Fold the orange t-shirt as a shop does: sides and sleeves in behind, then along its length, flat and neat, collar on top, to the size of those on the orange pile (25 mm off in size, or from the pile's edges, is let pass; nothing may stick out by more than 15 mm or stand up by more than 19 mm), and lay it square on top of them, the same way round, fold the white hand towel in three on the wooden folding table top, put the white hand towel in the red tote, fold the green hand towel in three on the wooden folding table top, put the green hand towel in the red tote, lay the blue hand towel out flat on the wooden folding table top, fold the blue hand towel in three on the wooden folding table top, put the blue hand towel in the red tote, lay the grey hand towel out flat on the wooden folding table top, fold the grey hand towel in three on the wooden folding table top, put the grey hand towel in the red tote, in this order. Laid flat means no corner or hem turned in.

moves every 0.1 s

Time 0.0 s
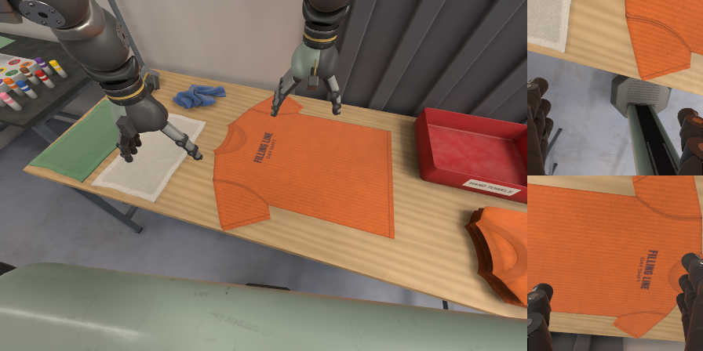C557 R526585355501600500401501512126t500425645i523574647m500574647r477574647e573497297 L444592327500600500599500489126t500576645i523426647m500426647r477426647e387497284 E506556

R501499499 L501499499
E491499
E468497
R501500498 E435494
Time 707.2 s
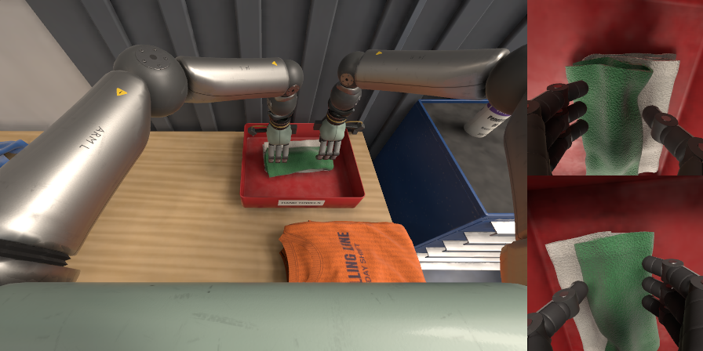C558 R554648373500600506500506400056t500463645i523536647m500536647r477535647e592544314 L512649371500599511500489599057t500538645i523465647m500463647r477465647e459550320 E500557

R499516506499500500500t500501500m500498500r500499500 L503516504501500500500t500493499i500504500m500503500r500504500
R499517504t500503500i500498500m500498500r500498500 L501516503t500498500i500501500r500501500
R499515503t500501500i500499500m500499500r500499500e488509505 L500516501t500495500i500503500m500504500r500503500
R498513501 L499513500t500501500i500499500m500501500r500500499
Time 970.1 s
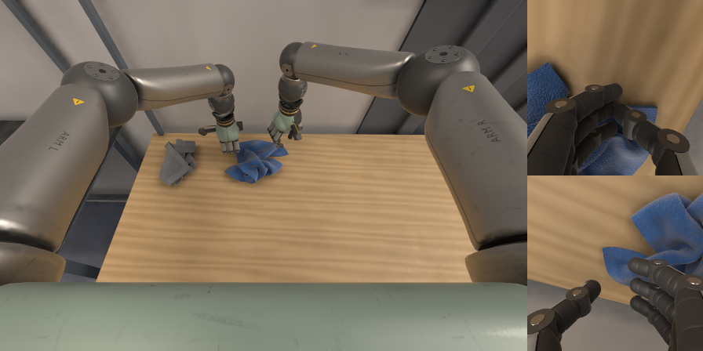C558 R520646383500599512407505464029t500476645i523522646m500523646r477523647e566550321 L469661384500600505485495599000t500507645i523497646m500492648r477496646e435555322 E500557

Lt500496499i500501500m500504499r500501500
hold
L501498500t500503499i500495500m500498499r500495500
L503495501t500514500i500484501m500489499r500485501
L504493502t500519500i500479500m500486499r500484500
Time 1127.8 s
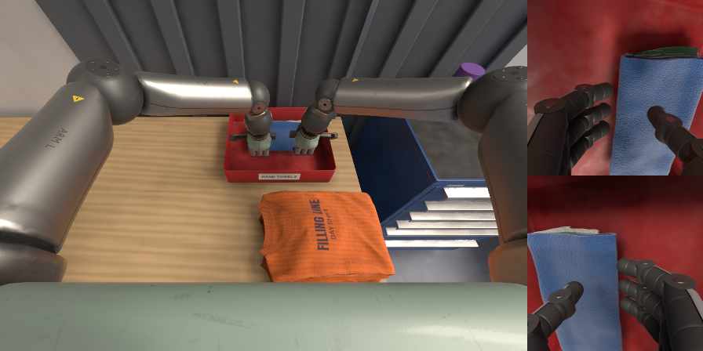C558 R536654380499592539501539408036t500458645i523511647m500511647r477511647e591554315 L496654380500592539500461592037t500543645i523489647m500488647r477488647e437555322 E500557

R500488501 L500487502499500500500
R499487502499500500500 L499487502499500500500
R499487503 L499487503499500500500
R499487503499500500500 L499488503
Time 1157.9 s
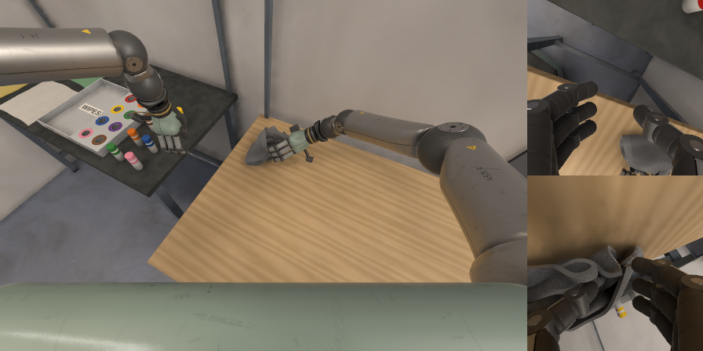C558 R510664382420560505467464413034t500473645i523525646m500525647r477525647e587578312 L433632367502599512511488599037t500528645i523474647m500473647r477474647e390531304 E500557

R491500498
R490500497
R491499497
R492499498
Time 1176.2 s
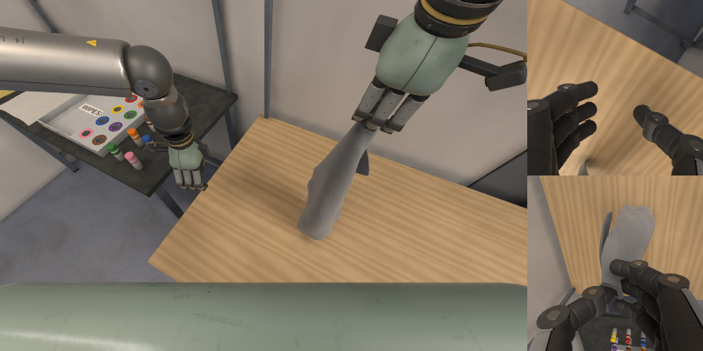C558 R545559315504598519453519414001t500493643i523504645m500512647r477504644e608484265 L454626330500600500508500600037t500528645i523474647m500473647r477474647e392527304 E500557

hold
hold
hold
hold
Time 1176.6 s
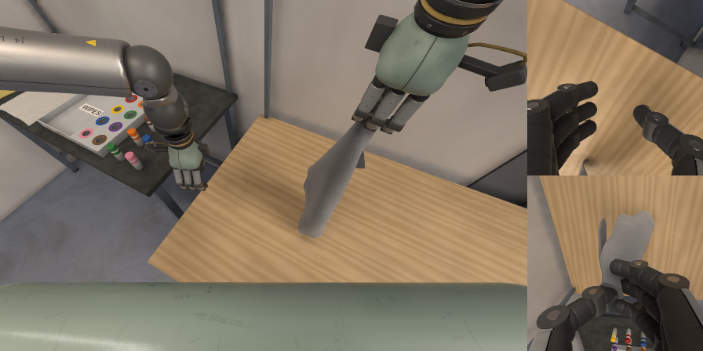C558 R545559315504598519453519414001t500493643i523504645m500512647r477504644e608484265 L454626330500600500508500600037t500528645i523474647m500473647r477474647e392527304 E500557

R500499499
hold
hold
hold
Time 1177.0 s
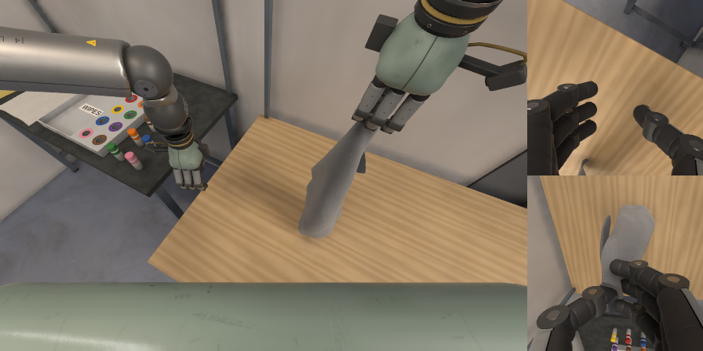C558 R545559315504598519453519414001t500493643i523504645m500512647r477504644e608484265 L454626330500600500508500600037t500528645i523474647m500473647r477474647e392527304 E500557

hold
hold
hold
hold
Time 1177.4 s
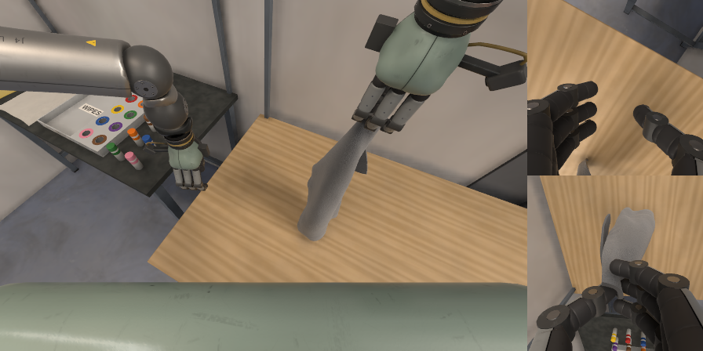C558 R545559315504598519453519414001t500493643i523504645m500512647r477504644e608484265 L454626330500600500508500600037t500528645i523474647m500473647r477474647e392527304 E500557

hold
hold
hold
hold
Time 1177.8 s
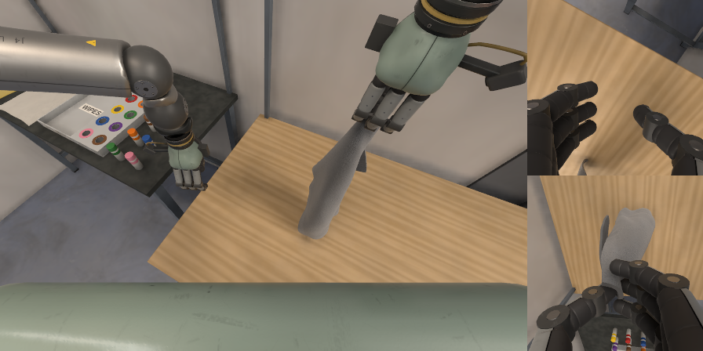C558 R545559315504598519453519414001t500493643i523504645m500512647r477504644e608484265 L454626330500600500508500600037t500528645i523474647m500473647r477474647e392527304 E500557

hold
hold
hold
hold
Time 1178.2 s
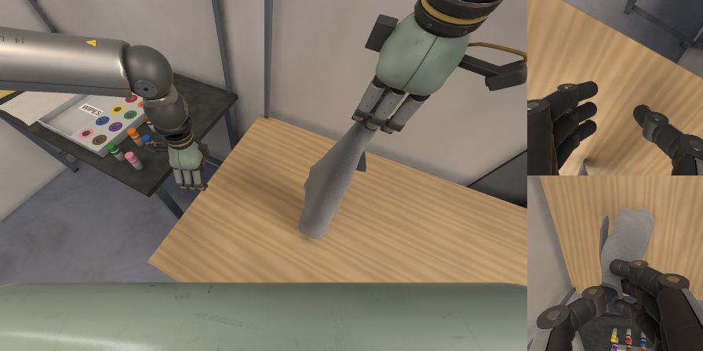C558 R545559315504598519453519414001t500493643i523504645m500512647r477504644e608484265 L454626330500600500508500600037t500528645i523474647m500473647r477474647e392527304 E500557

B499499499
B495496492
B487488479
B477480464
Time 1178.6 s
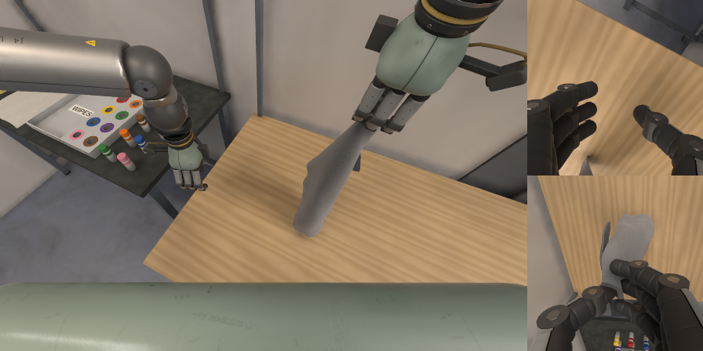C558 R546559315505598519453519414001t500493643i523504645m500512647r477504644e609484266 L455627330501600500508500600037t500528645i523474647m500473647r477474647e392526302 E500557

B468473451
B460467440
B455464433
R500499498 B452462428
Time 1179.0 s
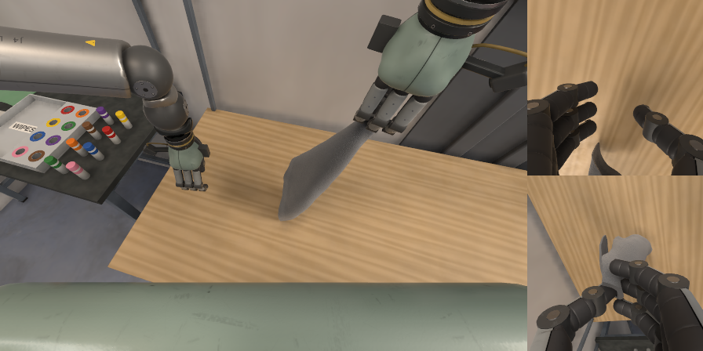C558 R545559314504598519452519414001t500493643i523504645m500512647r477504644e604484269 L454626330500600500509500600037t500528645i523474647m500473647r477474647e386526303 E500557

B453463429
B456465432
B460468438
B466473448
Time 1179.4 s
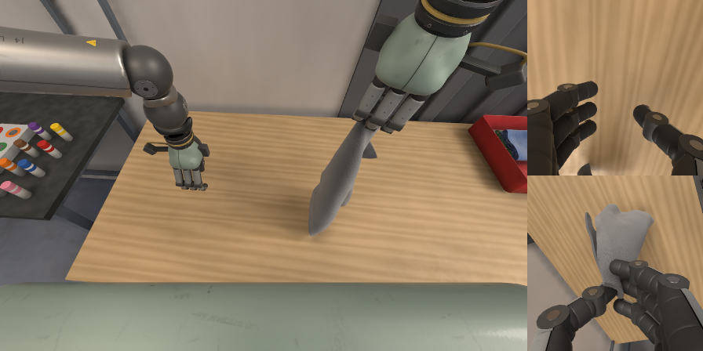C558 R545559315504598519453519414001t500493643i523504645m500512647r477504644e607484266 L454626331500600500508500600037t500528645i523474647m500473647r477474647e391527304 E500557

B475479461
B484487475
R495499501500500499500 B494495490
Rt500506498
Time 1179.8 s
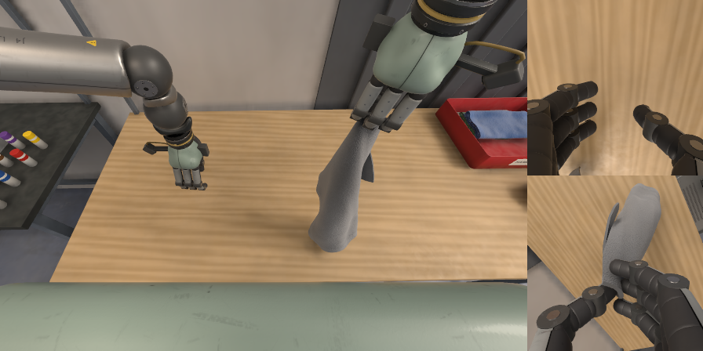C557 R544559316504598520453519414001t500493643i523504645m500512647r477504644e606484267 L453626331499600500508500600037t500528645i523474647m500473647r477474647e390527305 E500557

hold
hold
Ri500499500
hold
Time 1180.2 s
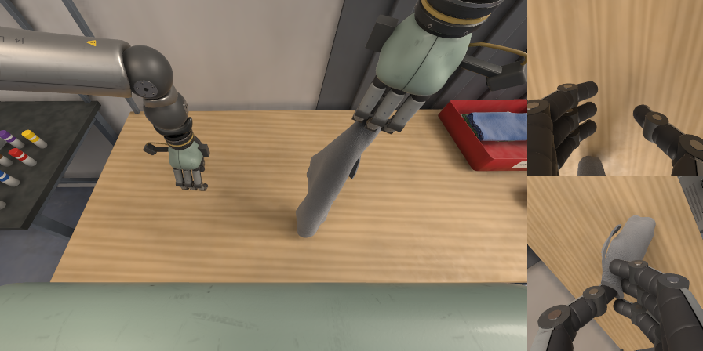C558 R545559315504598519453519414001t500494643i523504645m500512648r477504644e608484265 L454626330500600500508500600037t500528645i523474647m500473647r477474647e392527304 E500557

R502499497t500506497m500490497r500499500
hold
hold
hold
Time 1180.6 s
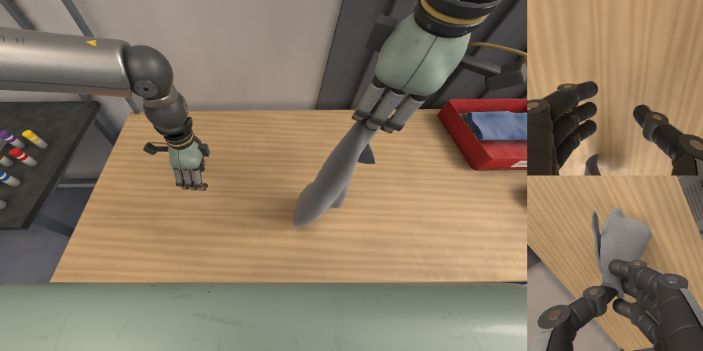C558 R545559315504598519453519414000t500494643i523503645m500512648r477503644e608484265 L454626331500600500508500600037t500528645i523474647m500473647r477474647e392527304 E500557

hold
hold
hold
hold
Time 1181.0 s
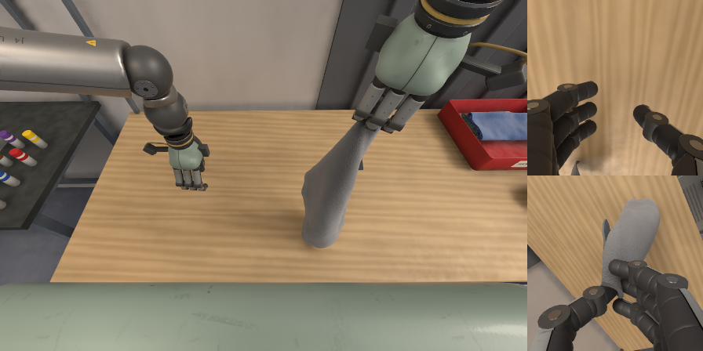C558 R545559315504598519453519414000t500494643i523503645m500512648r477503644e608484265 L454626330500600500508500600037t500528645i523474647m500473647r477474647e392527304 E500557

hold
hold
hold
hold
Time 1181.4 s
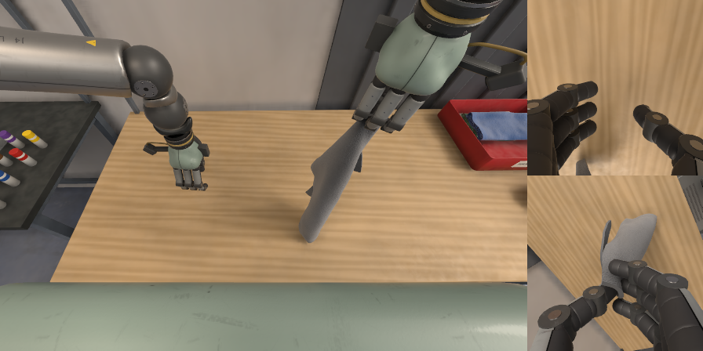C558 R545559315504598519453519414000t500494643i523503645m500512648r477503644e608484265 L454626330500600500508500600037t500528645i523474647m500473647r477474647e392527304 E500557

hold
hold
hold
hold
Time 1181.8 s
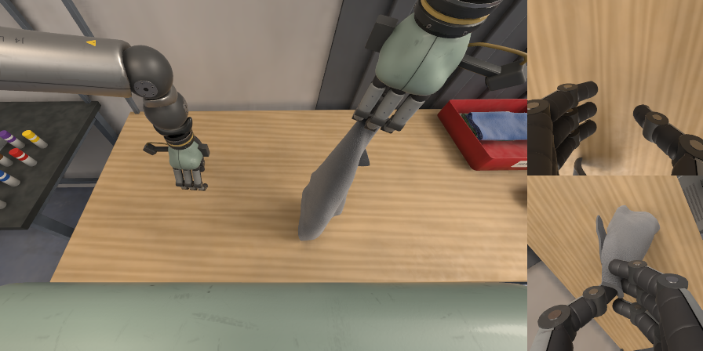C558 R545559315504598519453519414000t500494643i523503645m500512648r477503644e608484265 L454626330500600500508500600037t500528645i523474647m500473647r477474647e392527304 E500557

hold
hold
hold
hold
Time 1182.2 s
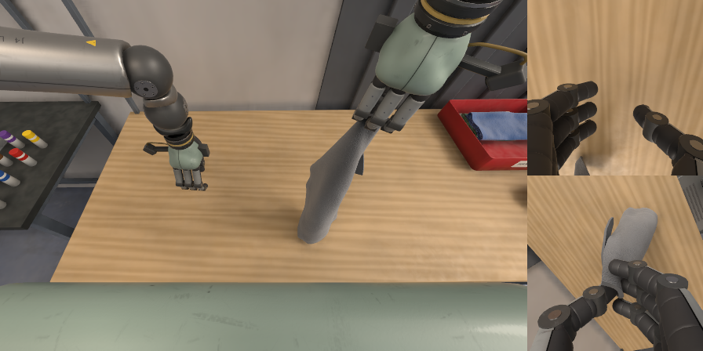C558 R545559315504598519453519414000t500494643i523503645m500512648r477503644e608484265 L454626330500600500508500600037t500528645i523474647m500473647r477474647e392527304 E500557

hold
hold
hold
hold
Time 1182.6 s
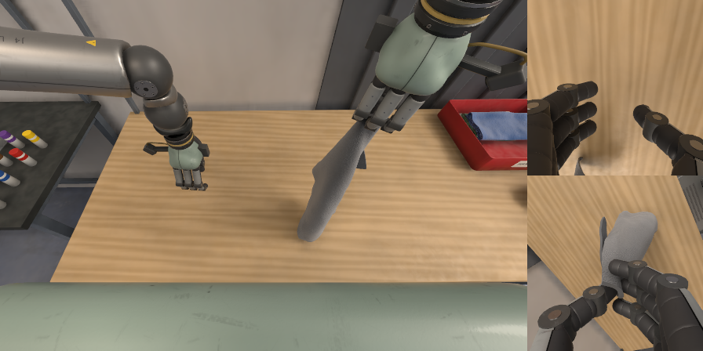C558 R545559315504598519453519414000t500494643i523503645m500512648r477503644e608484265 L454626330500600500508500600037t500528645i523474647m500473647r477474647e392527304 E500557

hold
hold
hold
hold
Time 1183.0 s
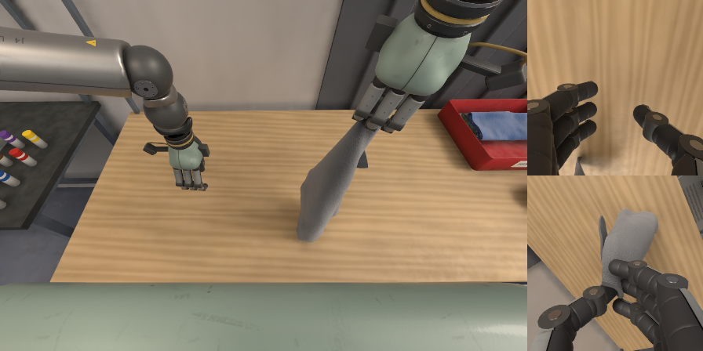C558 R545559315504598519453519414000t500494643i523503645m500512648r477503644e608484265 L454626330500600500508500600037t500528645i523474647m500473647r477474647e392527304 E500557

hold
hold
hold
hold
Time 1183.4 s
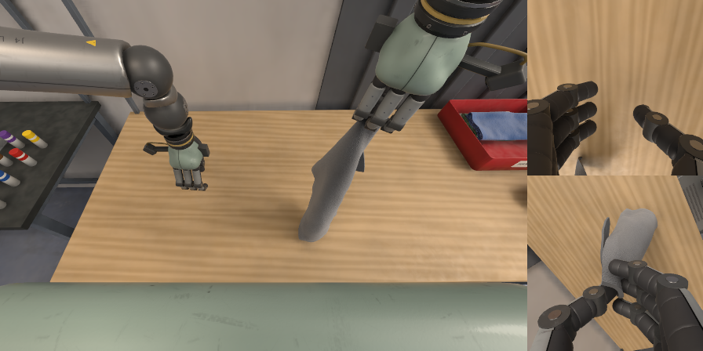C558 R545559315504598519453519414000t500494643i523503645m500512648r477503644e608484265 L454626330500600500508500600037t500528645i523474647m500473647r477474647e392527304 E500557

hold
hold
hold
hold
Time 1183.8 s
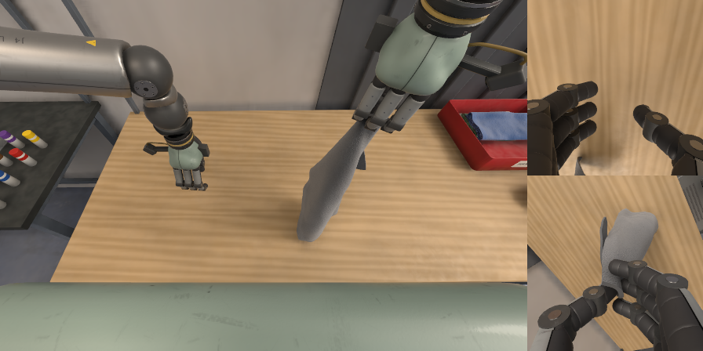C558 R545559315504598519453519414000t500494643i523503645m500512648r477503644e608484265 L454626330500600500508500600037t500528645i523474647m500473647r477474647e392527304 E500557

hold
hold
hold
hold
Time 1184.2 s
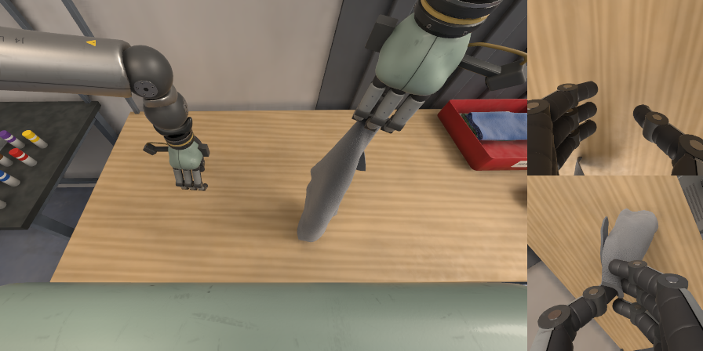C558 R545559315504598519453519414000t500494643i523503645m500512648r477503644e608484265 L454626330500600500508500600037t500528645i523474647m500473647r477474647e392527304 E500557

hold
hold
hold
hold
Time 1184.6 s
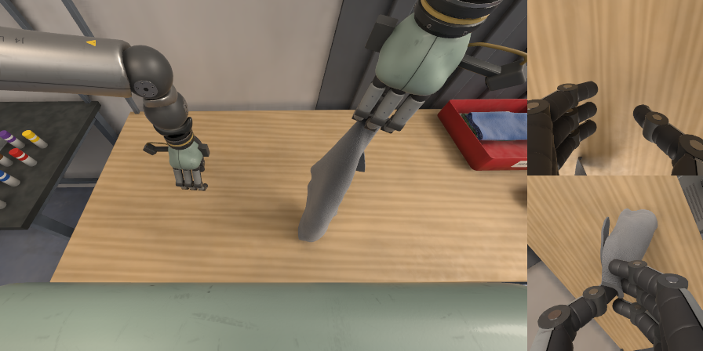C558 R545559315504598519453519414000t500494643i523503645m500512648r477503644e608484265 L454626330500600500508500600037t500528645i523474647m500473647r477474647e392527304 E500557

hold
hold
hold
hold
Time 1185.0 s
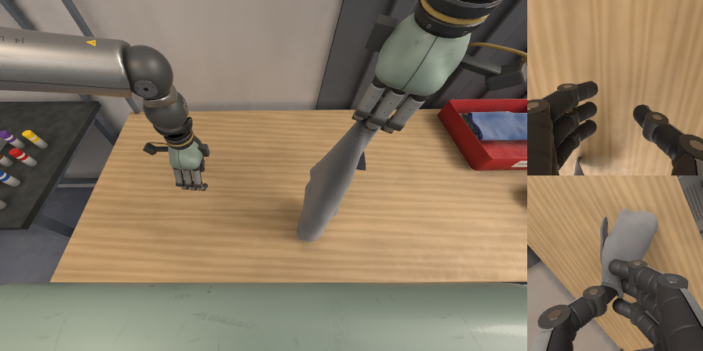C558 R545559315504598519453519414000t500494643i523503645m500512648r477503644e608484265 L454626330500600500508500600037t500528645i523474647m500473647r477474647e392527304 E500557

hold
hold
R499498500500497499500
R498498502500493499500
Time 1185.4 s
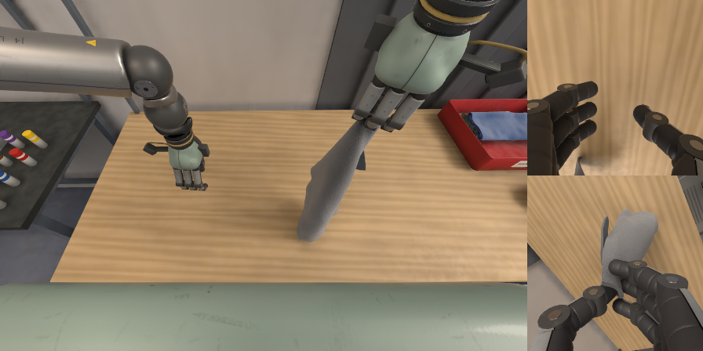C558 R545558316504598519456519412000t500494643i523503645m500512648r477503644e608484265 L454626330500600500508500600037t500528645i523474647m500473647r477474647e392527304 E500557

R497498503499489498500
R497497503499486498500
R497497504499485497500
R497497504499485497500
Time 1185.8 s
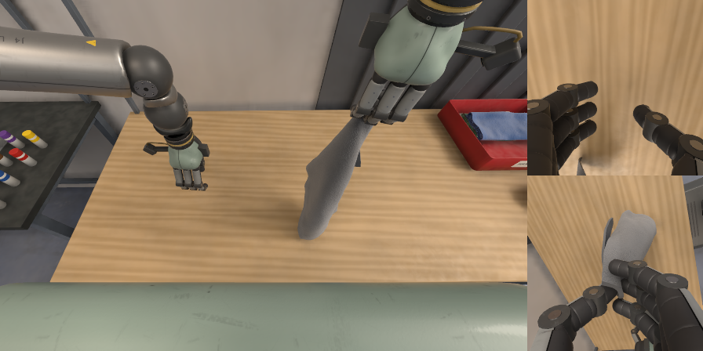C558 R544558318504598519473519406000t500494643i523503645m500512648r477503644e606483267 L454626330500600500508500600037t500528645i523474647m500473647r477474647e392527304 E500557

R496497504500485497500
R496496504500485498500i500499500
R496496504499485498500e493496501
R497497504499485497500
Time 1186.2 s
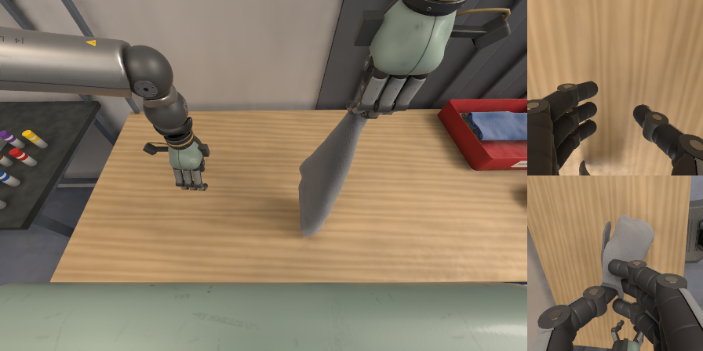C558 R542556320503598518498518402000t500494643i523503645m500512648r477503644e604482267 L454626330500600500508500600037t500528645i523474647m500473647r477474647e392527304 E500557

R496497505499485497500m500490496
R496497505499485497500t500507497
R496497504500485498500
R497497504500485498500
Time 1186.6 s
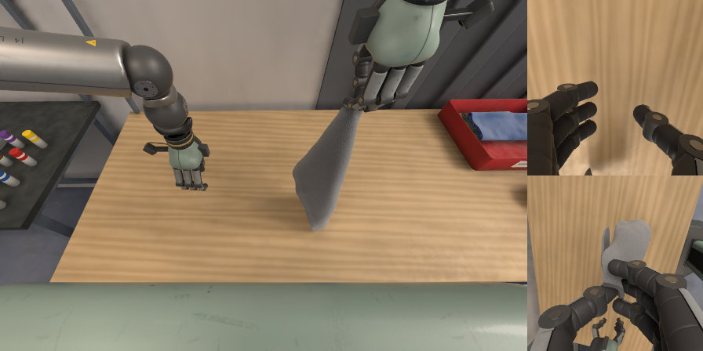C558 R540555323503598518522517404000t500494643i523502645m500512648r477503644e601481268 L454626330500600500508500600037t500528645i523474647m500473647r477474647e392527304 E500557

R497497504499485497500
R497498504499485497500
R496498504499485498500
R496497504499485498500e492496501
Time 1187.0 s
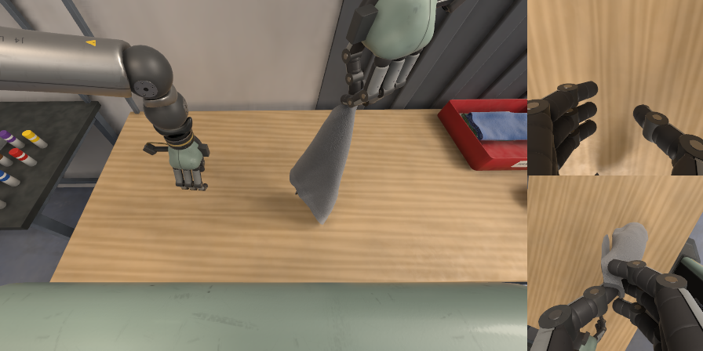C558 R539555325503599516541514410000t500495643i523502645m500512648r477503644e599480270 L454626330500600500508500600037t500528645i523474647m500473647r477474647e392527304 E500557

R496497504500485498500
R496497504500485497500
R497498504499485497500
R497498505499485498500
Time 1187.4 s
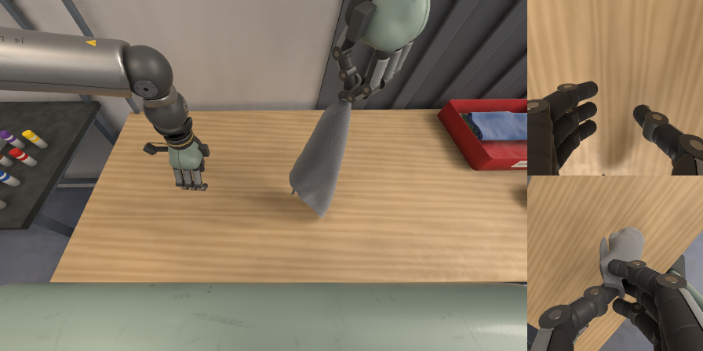C558 R537554328503599516563510423000t500495643i523502645m500512648r477503644e595478270 L454626330500600500508500600037t500528645i523474647m500473647r477474647e392527304 E500557

R496499505499484498500
R496499504500485498500
R497499504500485498500
R497499504499485498500r500499500
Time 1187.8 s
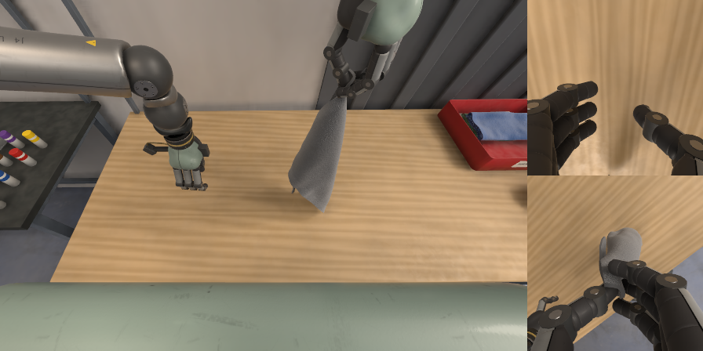C558 R536554330503599516578507438000t500495643i523502645m500512648r477503644e593477271 L454626330500600500508500600037t500528645i523474647m500473647r477474647e392527304 E500557

R497499504499485498500
R496499504499485498500e490496501
R496499504500485498500m500489496
R496499505500485498500
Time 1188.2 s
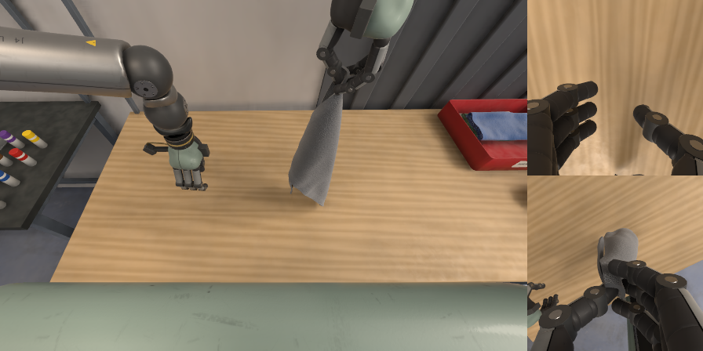C558 R534554333503599515591503460000t500495643i523502645m500512648r477502644e590476271 L454626330500600500508500600037t500528645i523474647m500473647r477474647e392527304 E500557

R497499504499484498500
R497499504499485498500
R497499505500485498500
R497500504500485498500e493501508
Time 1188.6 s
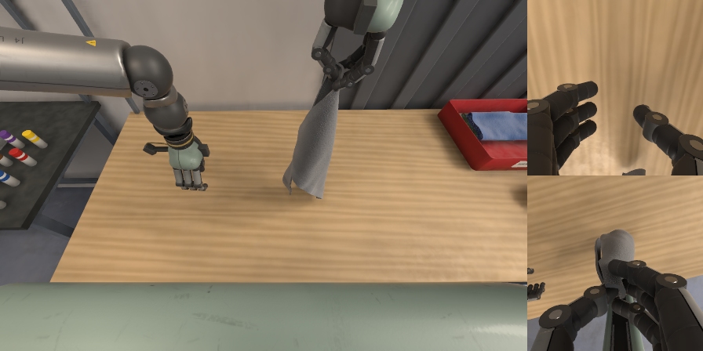C558 R532554335503599514598500482000t500495643i523502645m500512648r477502644e587475272 L454626330500600500508500600037t500528645i523474647m500473647r477474647e392527304 E500557

R497499504499485498500e495504511
R497499504499485498500e494503509
R496500504499485498500
R496499504500485498500
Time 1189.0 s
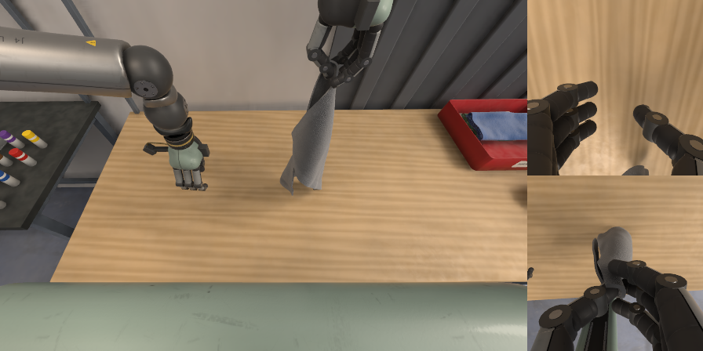C558 R530554338503599513600497505000t500495643i523502645m500512648r477502644e584476275 L454626330500600500508500600037t500528645i523474647m500473647r477474647e392527304 E500557

R497499504500485498500
R497499504499484498500
R497499504499485499500
R497499505500485499500e494502507
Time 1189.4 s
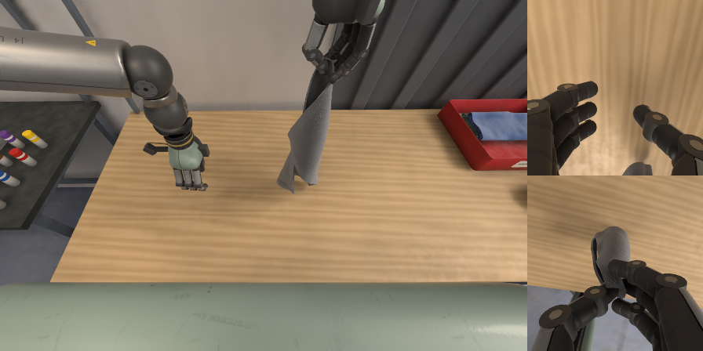C558 R529554340502599512596494528000t500495643i523502645m500512648r477502644e581475276 L454626330500600500508500600037t500528645i523474647m500473647r477474647e392527304 E500557

R497499505500485498500e495505510
R497499504499485498500e494503509
R496500504499484498500e492501505
R496499504500485499500e491499503
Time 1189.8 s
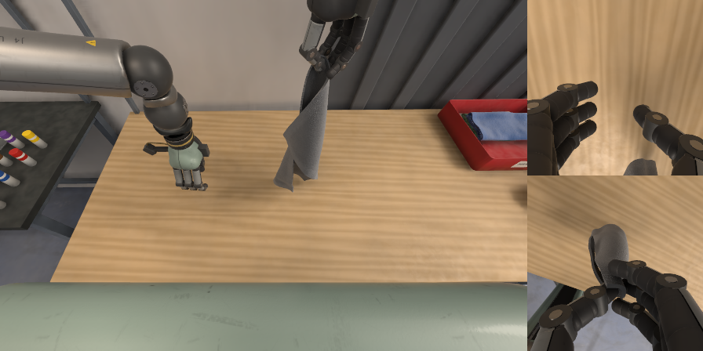C558 R527554343502599511586492550000t500495643i523502645m500512648r477502644e579476278 L454626330500600500508500600037t500528645i523474647m500473647r477474647e392526304 E500557

R497499504500485499500
R498499504499485498500
R497499504499485498500
R496499504500485499500
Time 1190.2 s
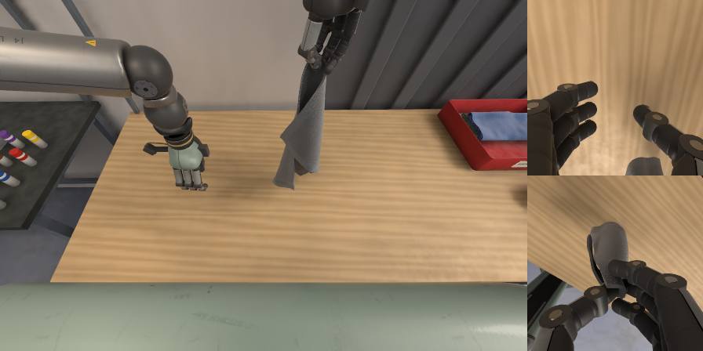C558 R525554345502599511573491568000t500495643i523502645m500512648r477502644e575476279 L454626330500600500508500600037t500528645i523474647m500473647r477474647e392527304 E500557

R497499504500484499500
R498499504499485499500
R498499503499488499500
R498500502500492499500
